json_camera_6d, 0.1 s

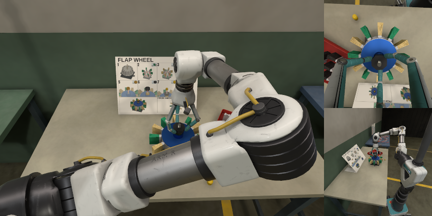R 73 77 785, -1 72 69, -90 -31 31, 41, tips 0 -26 198, 29 9 199, -16 18 198. Base. Camera 752, 1 -72 -69
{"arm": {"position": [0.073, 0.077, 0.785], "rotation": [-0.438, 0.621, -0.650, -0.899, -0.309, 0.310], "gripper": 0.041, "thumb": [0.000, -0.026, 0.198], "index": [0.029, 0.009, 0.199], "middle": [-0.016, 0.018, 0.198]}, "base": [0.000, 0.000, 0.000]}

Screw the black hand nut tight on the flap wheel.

{"arm": {"position": [0.070, 0.079, 0.782], "rotation": [-0.549, 0.576, -0.606, -0.836, -0.386, 0.390], "gripper": 0.025, "thumb": [0.000, 0.007, 0.186], "index": [-0.025, -0.005, 0.176], "middle": [0.016, -0.015, 0.179]}, "base": [0.000, 0.000, 0.000]}
